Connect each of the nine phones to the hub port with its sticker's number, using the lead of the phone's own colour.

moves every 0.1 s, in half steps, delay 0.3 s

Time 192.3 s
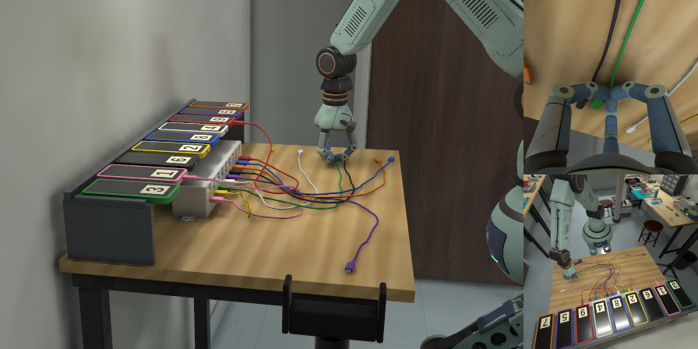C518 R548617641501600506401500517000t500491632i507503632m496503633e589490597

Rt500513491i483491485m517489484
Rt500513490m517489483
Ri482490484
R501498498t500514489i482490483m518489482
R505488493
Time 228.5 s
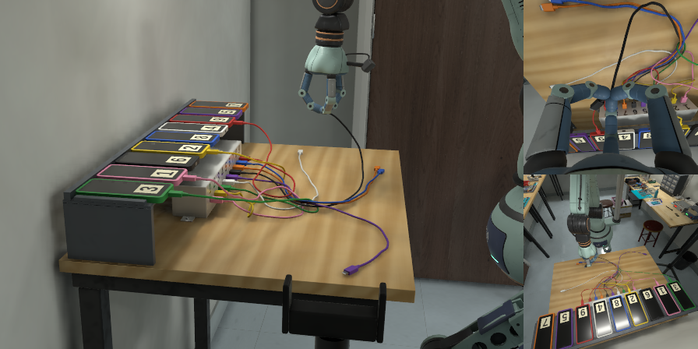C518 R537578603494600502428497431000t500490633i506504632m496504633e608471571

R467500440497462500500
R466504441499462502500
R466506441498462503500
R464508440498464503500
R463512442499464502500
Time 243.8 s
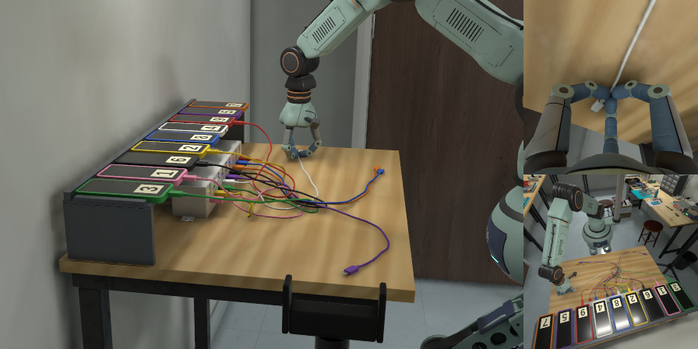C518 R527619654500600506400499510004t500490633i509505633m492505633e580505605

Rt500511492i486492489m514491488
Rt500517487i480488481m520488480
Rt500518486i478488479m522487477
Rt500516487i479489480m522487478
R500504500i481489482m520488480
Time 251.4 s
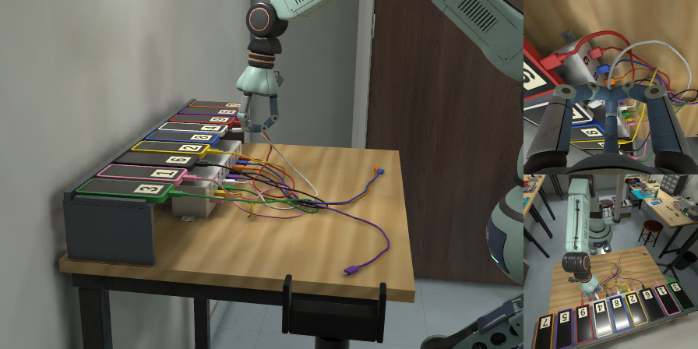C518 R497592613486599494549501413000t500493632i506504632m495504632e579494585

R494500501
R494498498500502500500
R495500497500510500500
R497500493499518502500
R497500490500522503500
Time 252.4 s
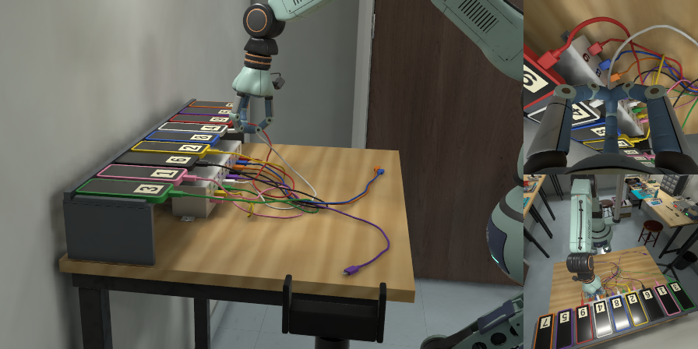C518 R495592611483599496532502405000t500493632i506504632m495504632e578494584

R493500495499514502500
hold
hold
hold
hold
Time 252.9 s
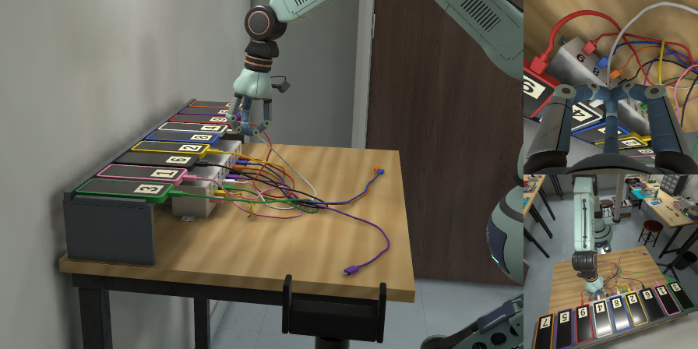C518 R494593608481598499515502401000t500493632i506504632m496504632e579493582

R492498501
R487498501
R486500502
R485500504
hold
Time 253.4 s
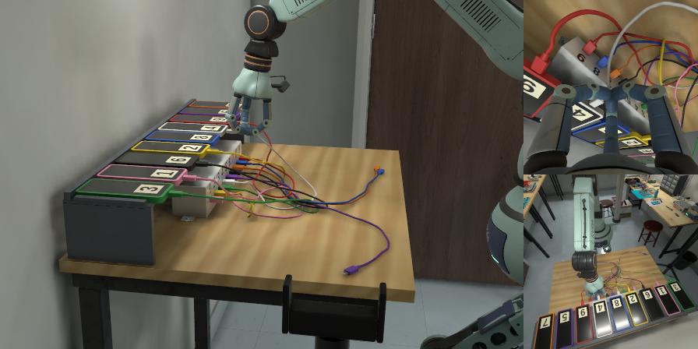C518 R494592608481598499515502401000t500493632i506504632m495504632e579493582

hold
hold
R494500501t500514489i482489483m518488482
R499500502t500505494i491495491m508494491
R500500500t500495499i503501499m496501499
R500498500t500492500i507504500m491503500
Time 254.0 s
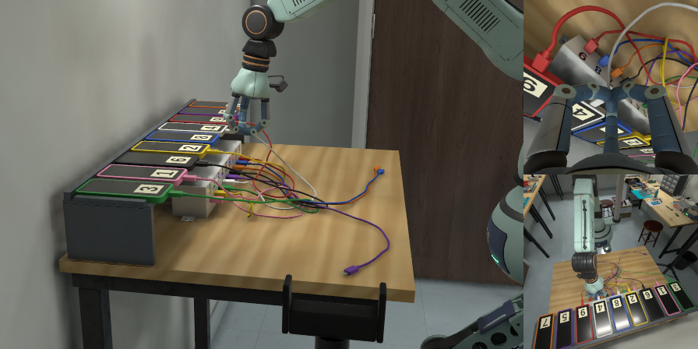C518 R493592609481598499515502401000t500493632i506504632m495504632e578494582

R500496500t500492501i508505502m490503502
R502494501i507505502m492503502
R504486501t500498501i503502501m497501501
R507478500i500500501
R513474499501500498500t500501500i499499500m501500500
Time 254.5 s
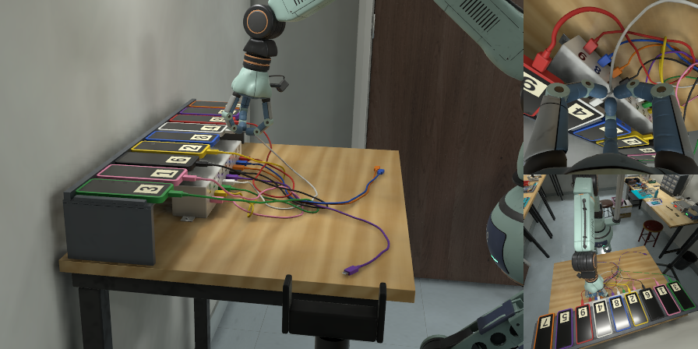C518 R493592609481598499515502401013t500485632i513507632m488507632e579493582

R518474495
R521472488
R526470477500498500500
R532470461500494500500
R541470446500492497500
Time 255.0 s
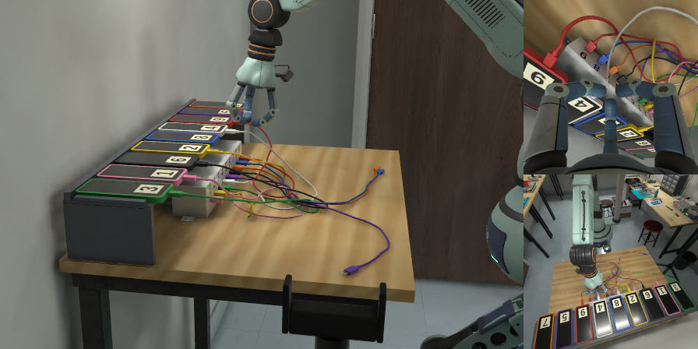C518 R497586608482598499515502401016t500485633i514508633m486508633e582489581

R548474429501490496500
R549480420501488496500
R551484414500488497500
R549486410500488497500
R545488409501486496500
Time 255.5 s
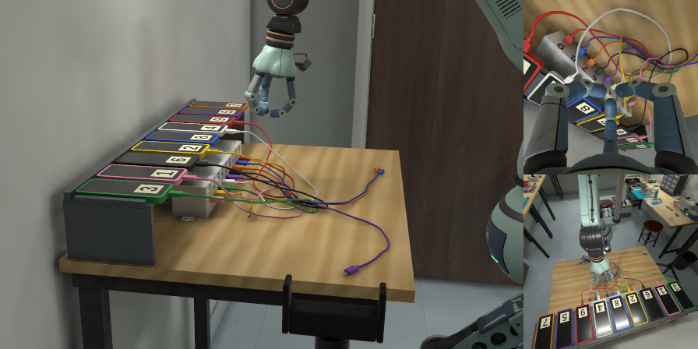C518 R507578594483598499522503403015t500485633i514508633m487508633e593480574

R541490407501486496500
R535494405499486494500
R531496404499484494500
R528498402501484496500
R526498401500486497500
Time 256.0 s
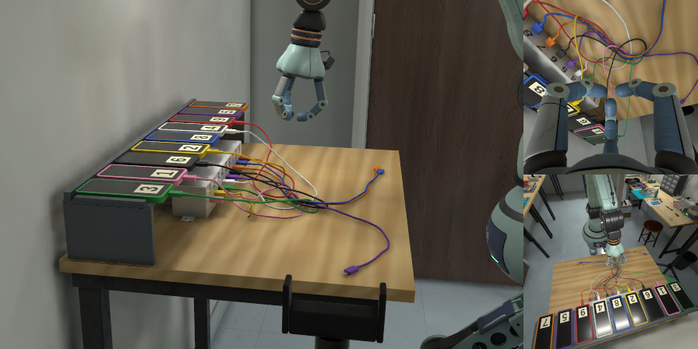C518 R520574568485599498534503406015t500485633i514508633m487508633e605472565

R524502400500486497500
R524506400499486494500
R524512404499486494500
R525518402500486497500
R528528405500486497500
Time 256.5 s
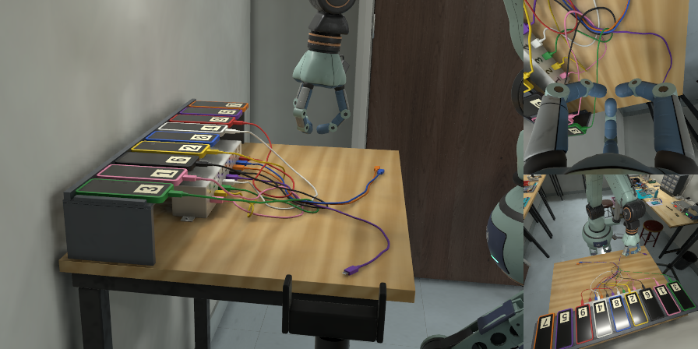C518 R528574541489599497547503412015t500485633i514508633m487508633e609470560

R530534409500486497500
R531540411500486497500
R531544414498486496500
R528544422498488496500
R525542434500492497500
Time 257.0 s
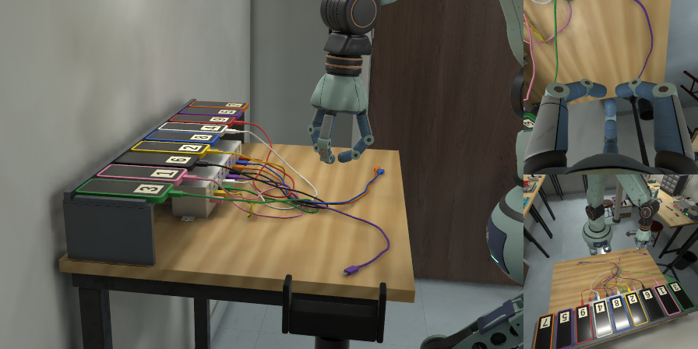C518 R536581515493600497559502419015t500485633i514508633m487508633e606472553

R522538445498492499500
R517534456498494499500
R512532469500496500500
R509530477
R504520488
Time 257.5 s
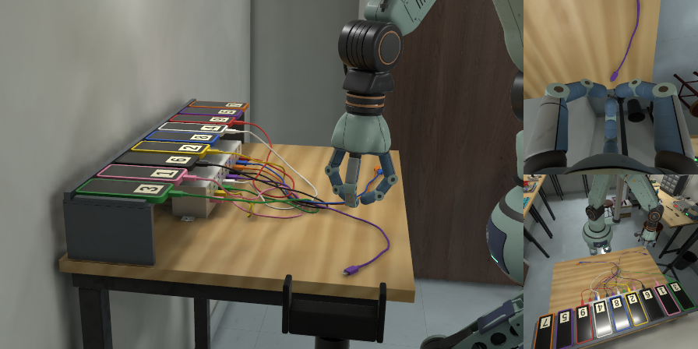C518 R544593496496600496566500425015t500485633i514508633m487508633e599476543

hold
hold
hold
R506518502500498500500
R512538504
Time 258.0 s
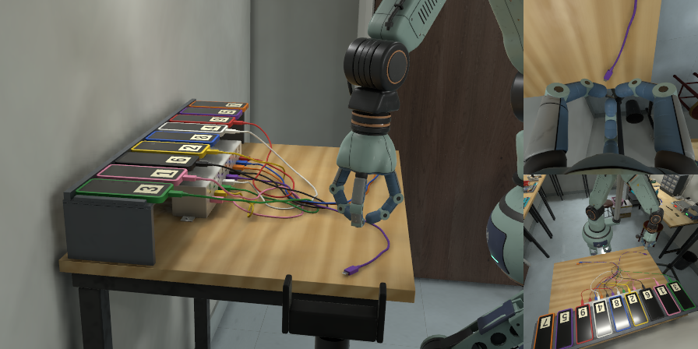C518 R545598492496600496567500426015t500485633i514508633m487508633e597479539

R511548505500498500500
R511552505500496500500
R509548504
R505542503500498500500
R503536502
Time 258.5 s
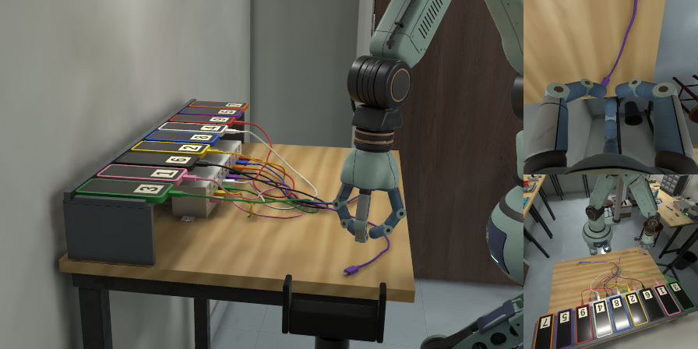C518 R547606493496600496568500427015t500485633i514508633m487508633e594481538

R502530501
R500524500
R500520500
R500516500
R500512500
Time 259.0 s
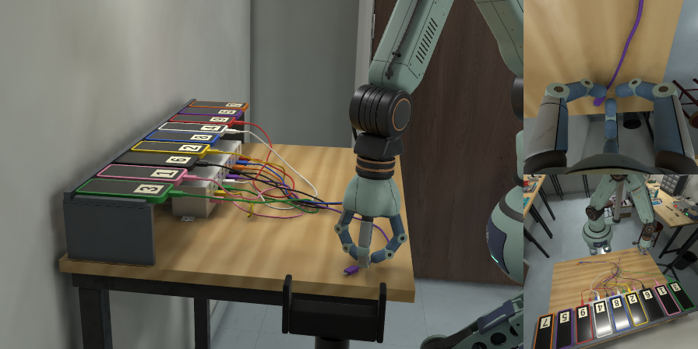C518 R548616493496600496570500428015t500485633i514508633m487508633e590485534

R500508500
Ri500500501
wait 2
Rt500504500i497498501m504498500
hold
Ri497498501m504498500
Rt500504501i497499502m504498501
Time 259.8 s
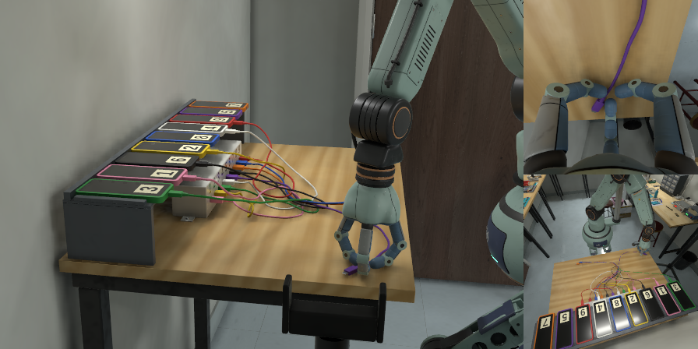C518 R549619493496600496569500428014t500485632i513507631m487508632e588487533

Ri497499502m504498501
Rt500504501m504497501
Rt500505500i496498501m504497500
Rt500501500m505496500
Rt500500499i500500499m505496499
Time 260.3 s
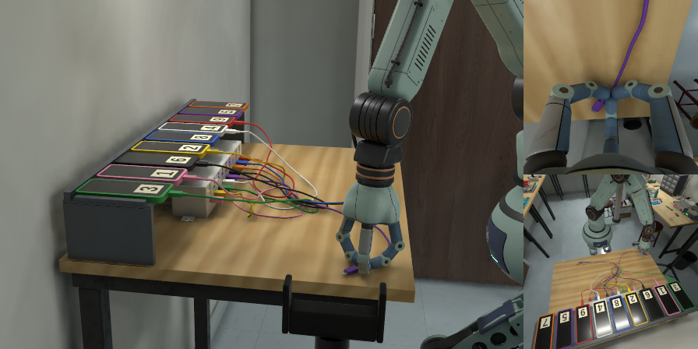C518 R549619493496600496569500428004t500490633i509505632m492505633e588487533

Rt500505497i494497496m506496495
R499510502t500512492i486493489m513492488
Rt500517487i480489482m520488480
Rt500517486i479488480m521487478
Rt500517487m521486479
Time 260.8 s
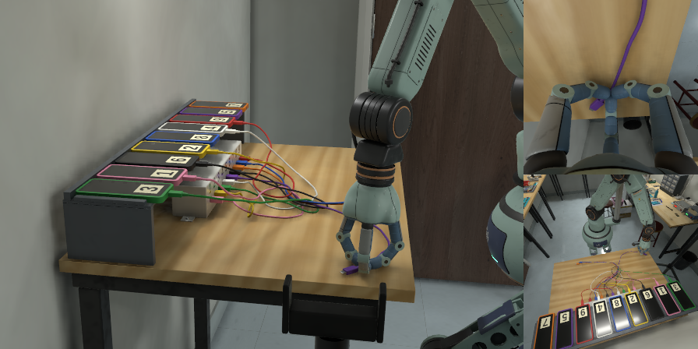C518 R549619493496600496570500428002t500491633i509505632m494504633e588487533

hold
Ri480488481
hold
hold
R500500500
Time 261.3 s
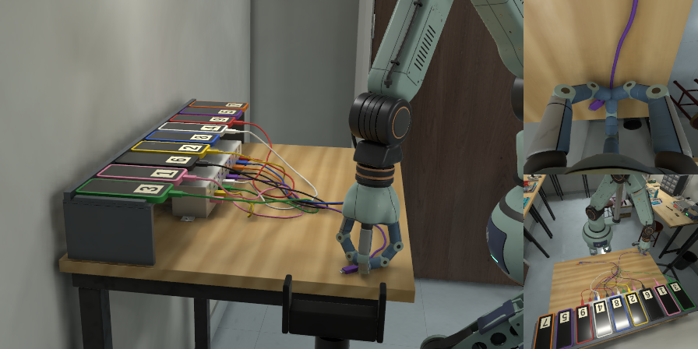C518 R548619493496600496570500428000t500492632i507505632m494505632e588487533

R500494500
R500486500t500516487
R500478500t500513490i484490485m517489484
R500472500t500509493i488493490m513491489
R500472500t500508494i490494492m511492491
R500482500
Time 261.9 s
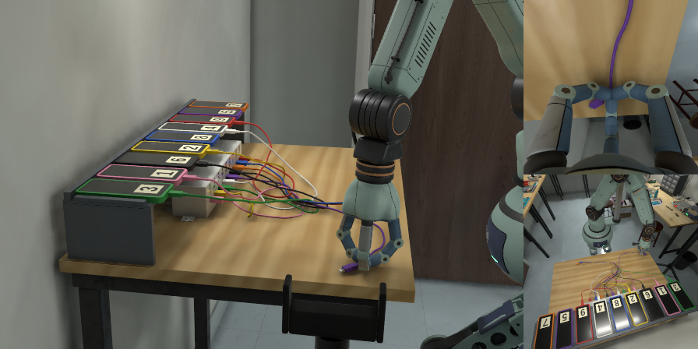C518 R548617493496600496570500428000t500493632i507505632m494505633e589486534

Rt500508494
hold
hold
R504488508
R508474516
R509466521
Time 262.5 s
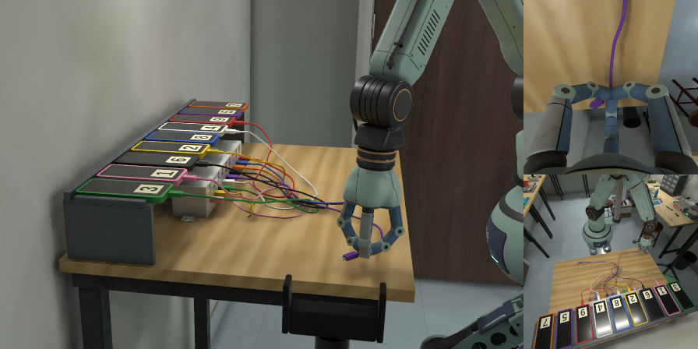C518 R548612493496600496569500428000t500492633i507504633m494505633e591483535

R511464530500502500500
R509458546500504500500
R510452566500504500500
R506454582502504501500
R502458594502506501500t500509494i489494491m512492490
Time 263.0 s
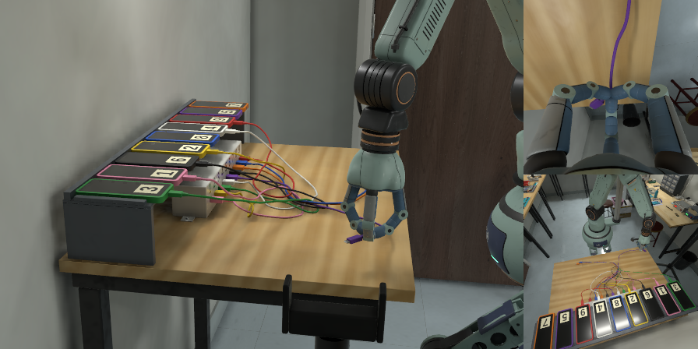C518 R550605498496600496569500428000t500492633i507504633m494505633e596479541

R500462600t500511492i487493489m514491488
R499466602503504500500t500512491i485491487m516490486
R499470602502506501500t500514489i483490484m518488483
R497472601502506501500t500515488i482489482m520487481
R497474605504506501500t500517487i480488480m521487479
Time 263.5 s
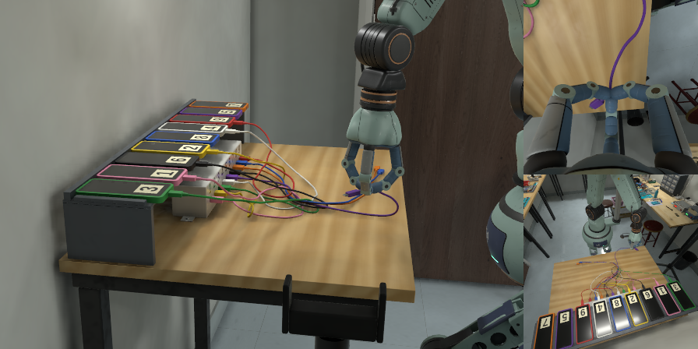C518 R551593521494600496566501425000t500492633i507504633m494505633e609470555

R495476604503506502500
R495482604502506501500
R494486609502508501500
R493488607503508502500m521486478
R491492606504506501500t500516486
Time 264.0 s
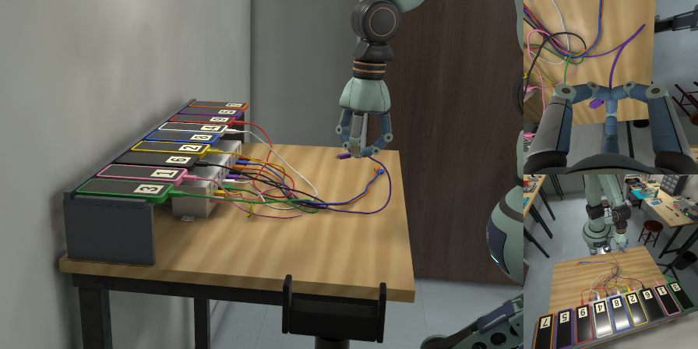C518 R550586549493600497562502421000t500493633i507505633m494505633e620466562

R491496606504506501500
R491498606502506501500
R490496608502506501500
R489496610503506502500
R485498607503506502500
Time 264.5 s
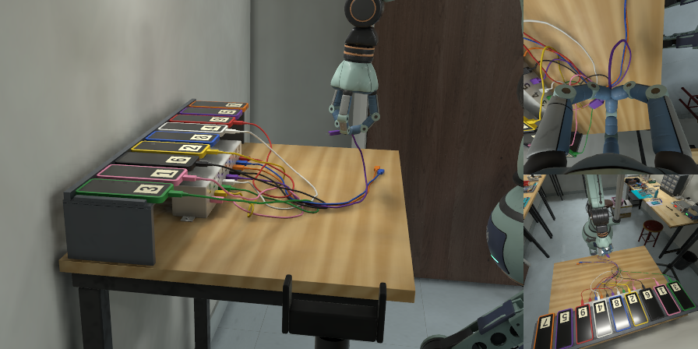C518 R549583579492600499556504417000t500493633i507505633m494505633e620466564

R479502605503506502500
R470504601504506501500
R462506598503506500500
R453512594502506501500
R445514591503506502500
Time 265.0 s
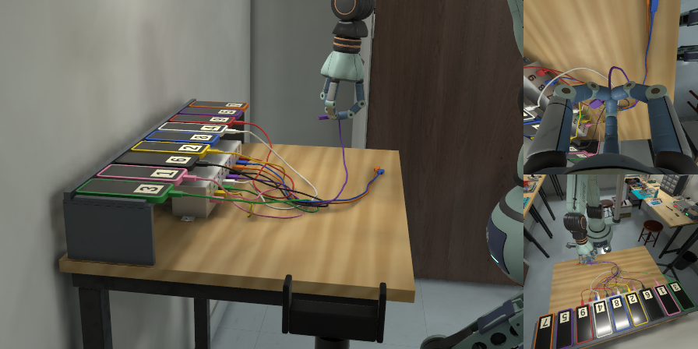C518 R545582609490599500551505414000t500493633i507505633m494505633e612470571

R439516589503506502500
R437518583503506502500
R433518578502506504500
R434516569
R440516558502504501500
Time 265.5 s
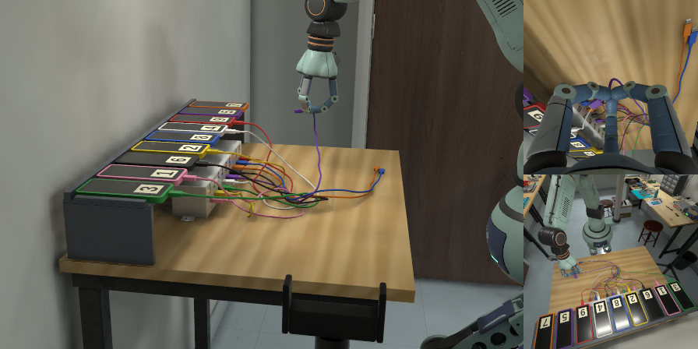C518 R531585634489599502546507412000t500493633i507505633m494505633e597480586

R446516545
R452512530
R460510518
R468508511
R474506506
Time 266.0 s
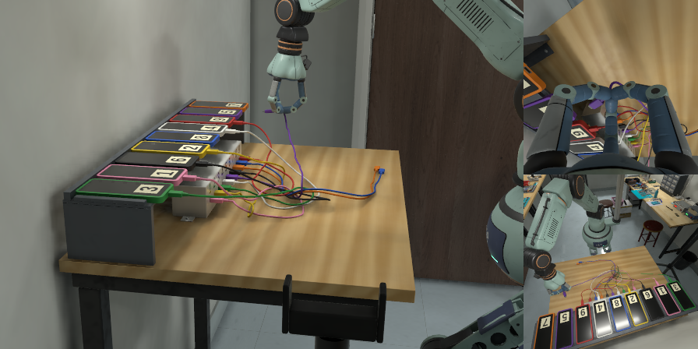C518 R514590652489599503543507410000t500493633i507505633m494505633e584496599

R486504502
hold
hold
hold
hold
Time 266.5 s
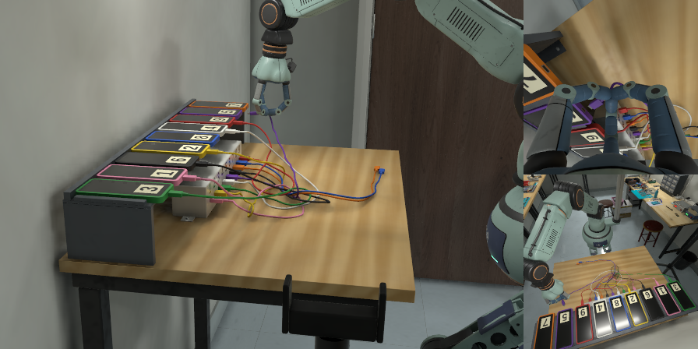C518 R506592655488599503543508410000t500493633i507505633m494505633e579504603

R494500498508500503500
R488502499515498506500
R488504499518498505500
R490504497517498504500
R490500497510498503500
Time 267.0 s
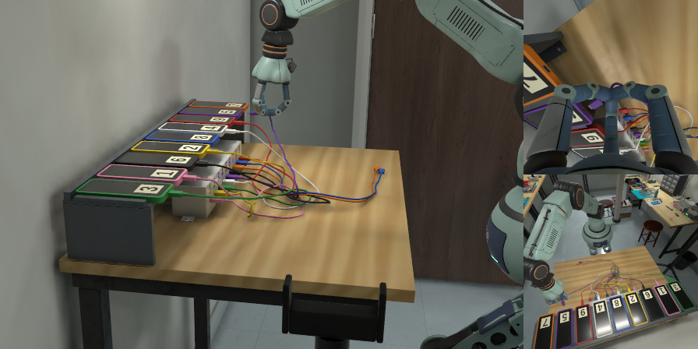C518 R506592655487599505543510410000t500493633i507505633m494505633e580503602

R492500501
R493502503
R492500501
R493498500
R496500499500502500500
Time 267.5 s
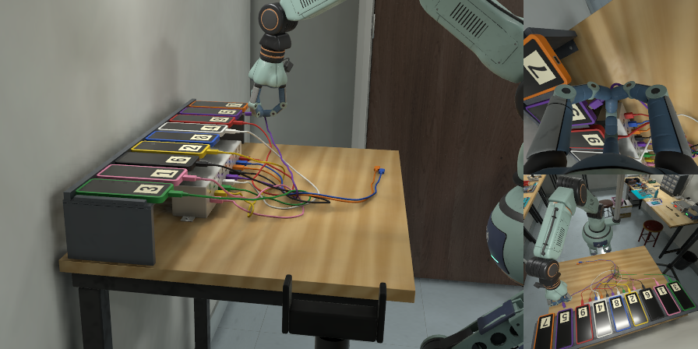C518 R503592655484597516544522413000t500493633i507505633m494505633e579500598

R495500497500510500500t500513490i484490485m518488484
R496500492499518502500t500510493i488493490m513491489
R497500490500522503500t500509494i489493491m512492490
R497500490500524503500t500511492i487492488m514490487
R494502491500524503500t500512490i485491486m516489485
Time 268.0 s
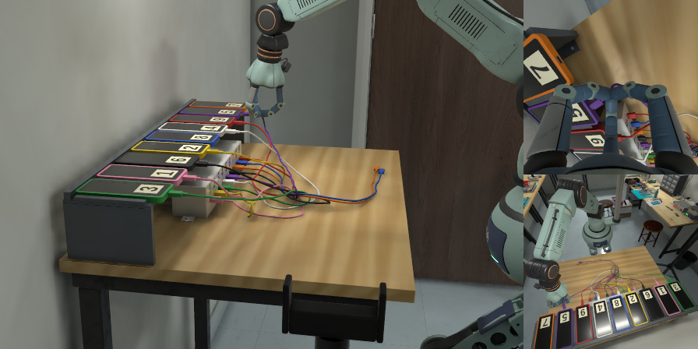C518 R501592655484597517541522411000t500493633i507505633m494505633e578501599

R494502491500522503500t500514489i483490484m518488483
R493500490500522503500t500515487i481489481m520487480
R491500491500522503500t500517486i480488479m522486478
R493500495500514500500
hold
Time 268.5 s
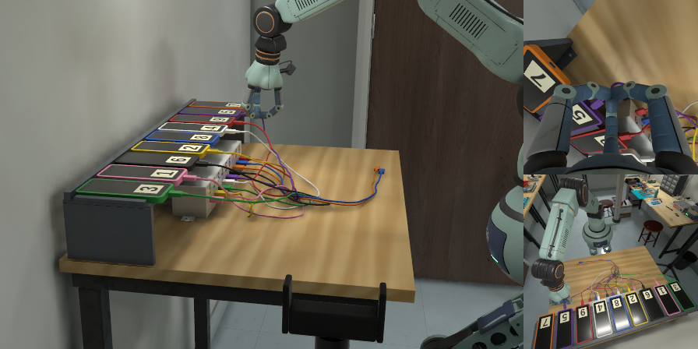C518 R501593653486597520521522405000t500493633i507505633m494505633e578501596

hold
hold
hold
R493500500
R488500499
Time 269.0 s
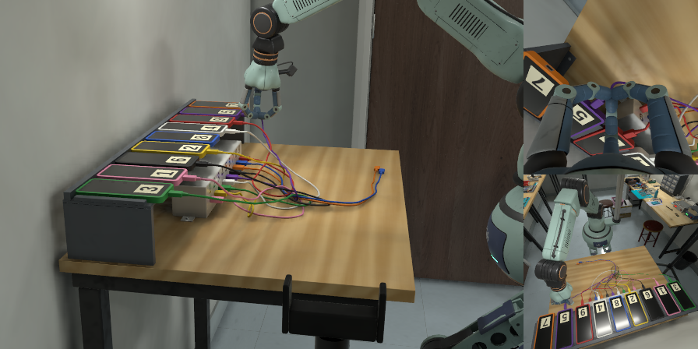C518 R500593651488597521510522403000t500493633i507505633m494505633e577501596

R486500500
R487500501
R489500502
hold
hold
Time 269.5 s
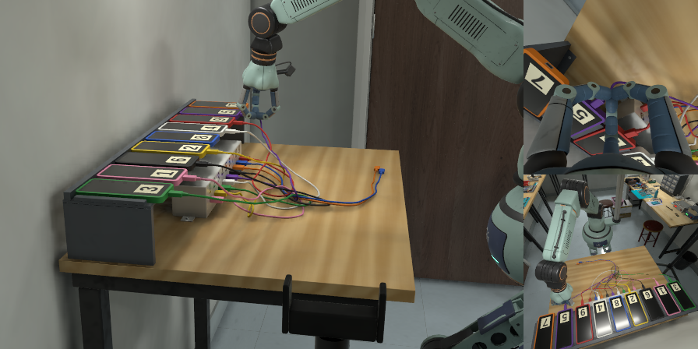C518 R499593651488597521510522403000t500493633i507505633m494505633e577502596

R493500500t500514488i482489482m519487481
R498500499t500506494i491494491m510493490
R500500500t500495498i502500497m497500497
R500500500t500492500i506503500m493502499
R501498498t500492501i507504501m492503500
R502494497t500494501i506504501
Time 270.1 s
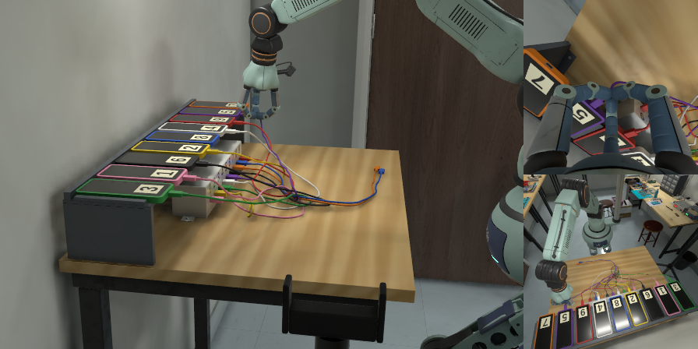C518 R500593651487597521510522403000t500492633i507504633m494505633e577501596

R505486496t500498500i502502501m497501501
R508478496i500501500
R511472495t500501500i499499500
R515470493
R524470490499506502500m501500500
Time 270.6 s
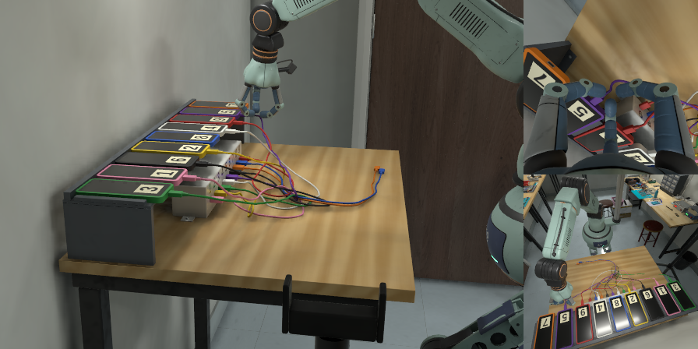C518 R500590650487597521511522403017t500484632i514509633m486508632e578500595

R532468489499514502500
R543468484497524500500
R551472480496532502500
R554476479496536502500
R554480479496538502500
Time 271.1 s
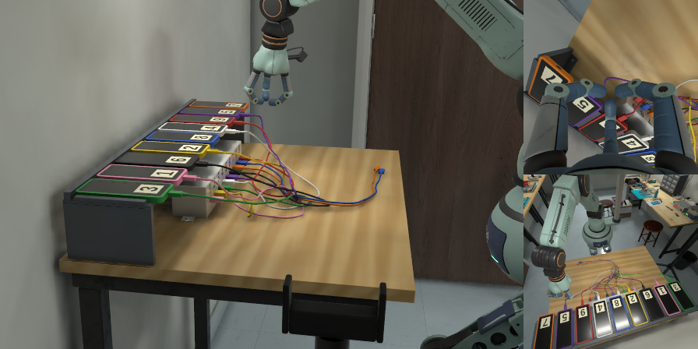C518 R507582648488597521503522402015t500485633i513508632m487508633e583493592

R553486481496538502500
R551488480496538502500
R548490480494536501500
R548492480493536503500
R548494480495538504500
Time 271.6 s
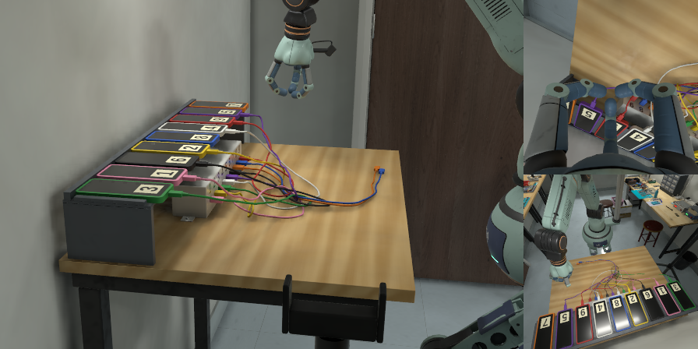C518 R522576642492597521469518407015t500485633i513508632m487508633e593482586

R547494479496538502500
R547494479496536502500
R545496481496536502500
R544498480494538501500
R545502478494538501500
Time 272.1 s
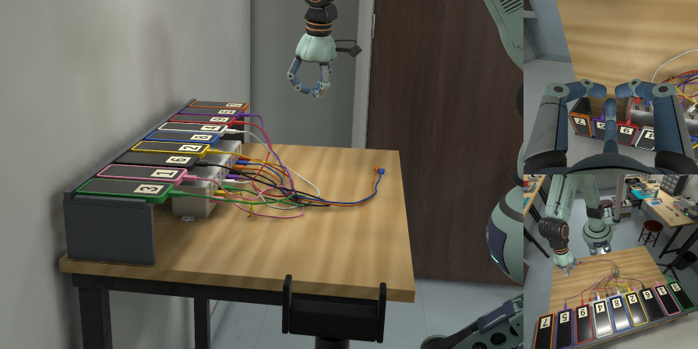C518 R535574637496598519437512423015t500485633i513508632m487508633e601476580

R545504478496536502500
R544508480496536502500
R543514481495536504500
R543518481495538504500
R543522481496538502500
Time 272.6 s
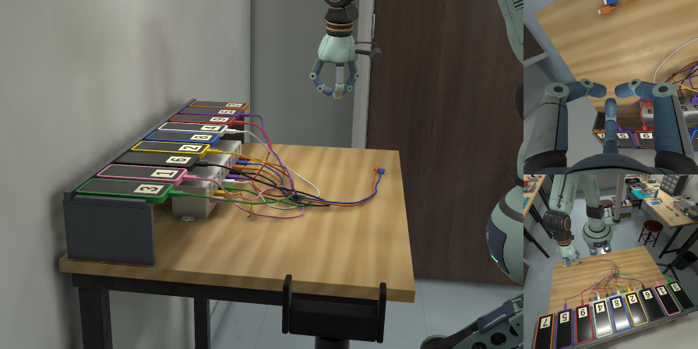C518 R548575631500599516414508449015t500485633i513508632m487508633e609471576

R541526480496536502500
R540530482496536502500
R542534483496536502500
R542538483495536504500
R540540482495536504500
